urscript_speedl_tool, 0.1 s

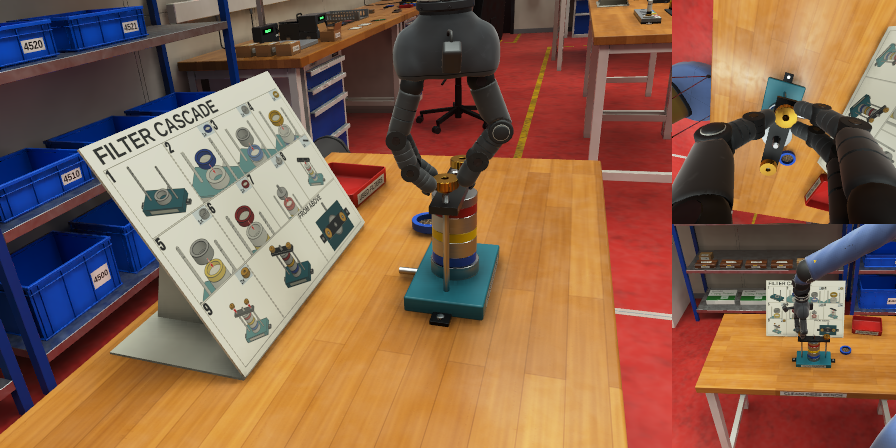R 110 231 635, 0 100 0, -99 0 16, 21, tips 0 -23 176, 15 22 178, -15 21 177. Base. Camera 1254, -4 41 91, 100 9 0

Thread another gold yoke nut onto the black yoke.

speedl(in_tool([-0.002, 0.002, 0.017, 0.00, 0.00, 0.00]), a=5)
rq_move(244)
set_thumb([0.000, 0.000, 0.000])
set_index([0.000, 0.000, 0.000])
set_middle([0.000, 0.000, 0.000])
set_base([0.000, 0.000, 0.00])
